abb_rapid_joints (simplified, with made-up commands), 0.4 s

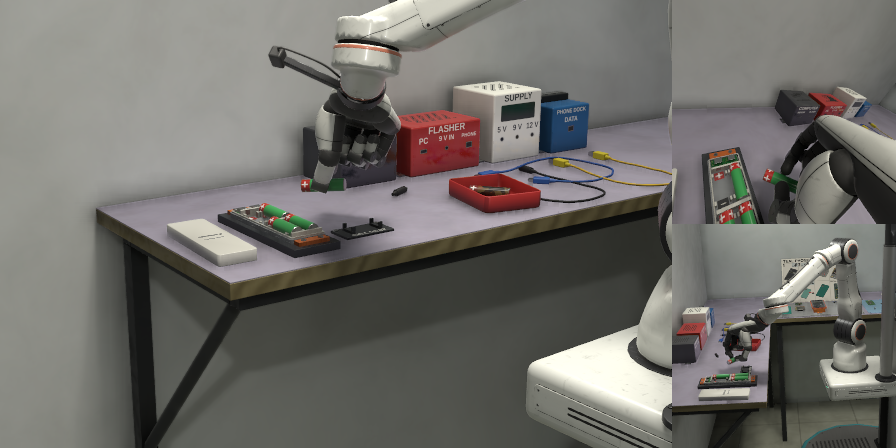R joints -38 1 116 -71 66 103, 571 211 68, 28 12 -95, 65 -76 10, 3, tips 24 48 155, 26 81 157, 9 64 89, -14 60 80, -31 59 73. Torso joints 346. Camera -713 1162 471, 77 -58 -28, -61 -80 0
MoveAbsJ [-38.4,1.0,116.1,-70.9,66.3,102.8], v10, fine, tool0;
g_MoveTo 3.3;
Set_thumb [24.2,47.8,155.1];
Set_index [26.1,81.0,156.8];
Set_middle [9.4,63.8,89.1];
Set_ring [-14.1,59.9,79.8];
Set_little [-31.1,59.1,72.7];
Set_torso [346.4];

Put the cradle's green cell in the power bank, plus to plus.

MoveAbsJ [-43.9,14.6,101.7,-78.4,87.5,110.9], v150, fine, tool0;
g_MoveTo 0.5;
Set_thumb [25.5,60.0,149.7];
Set_index [28.1,69.4,150.8];
Set_middle [9.4,63.9,89.1];
Set_ring [-14.1,61.4,79.1];
Set_little [-30.1,58.5,73.2];
